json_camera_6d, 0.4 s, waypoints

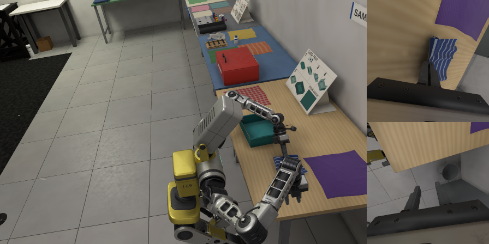R 456 327 1207, 24 78 58, 97 -21 -12, 36. L 562 185 1594, 23 97 2, -3 3 -100, 3. Base. Camera 2006, -15 -79 -59
{"right": {"position": [0.456, 0.327, 1.207], "rotation": [-0.031, -0.596, 0.803, 0.971, -0.209, -0.117], "gripper": 0.036}, "left": {"position": [0.562, 0.185, 1.594], "rotation": [0.973, -0.227, -0.033, -0.027, 0.031, -0.999], "gripper": 0.003}, "base": [0.000, 0.000, 0.000]}

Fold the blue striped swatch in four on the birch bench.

{"right": {"position": [0.456, 0.327, 1.207], "rotation": [-0.031, -0.595, 0.803, 0.971, -0.209, -0.117], "gripper": 0.036}, "left": {"position": [0.561, 0.176, 1.602], "rotation": [0.972, -0.230, -0.038, -0.022, 0.070, -0.997], "gripper": 0.039}, "base": [0.000, 0.000, 0.000]}
